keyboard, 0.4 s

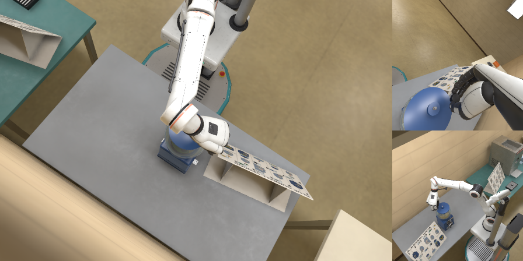R 182 1089 300, -9 100 1, 99 9 -7, 21, tips 21 44 176, 34 86 178, 8 87 178, -14 60 80, -31 59 73. Base. Camera 2263, 13 95 28, 99 -14 0

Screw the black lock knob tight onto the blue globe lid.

> a39 r12 s1 q1 x15
